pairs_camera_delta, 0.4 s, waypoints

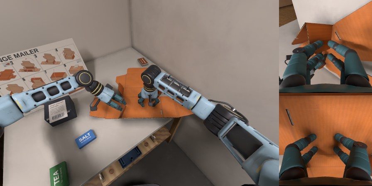R 49 54 689, 0 59 81, -100 2 -1, 41, tips 18 -28 131, 19 29 131, -19 28 131, -19 -28 131. L -94 64 610, 62 55 57, -63 -8 77, 9, tips 19 13 131, 19 -13 131, -19 -12 131, -19 13 131. Base. Head -6 48. Camera 568, 0 -67 -74

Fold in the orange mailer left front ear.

R: position x=+0 y=+6 z=+6 rotation rx=+0.4 ry=+0.2 rz=+0.1 grip=-1 thumb thumb_x=+1 thumb_y=+2 thumb_z=+1 index index_x=+0 index_y=+2 index_z=+2 middle middle_x=+0 middle_y=+0 middle_z=+0 ring ring_x=+0 ring_y=+0 ring_z=+0 | L: position x=-28 y=-40 z=-29 rotation rx=+6.6 ry=-9.3 rz=-4.6 grip=+29 thumb thumb_x=+0 thumb_y=+13 thumb_z=+0 index index_x=+0 index_y=-15 index_z=-1 middle middle_x=+0 middle_y=-14 middle_z=+0 ring ring_x=+0 ring_y=+13 ring_z=+0 | base forward=+0 left=+0 turn_left=+0.0 | head pan=-0.1 tilt=+0.0
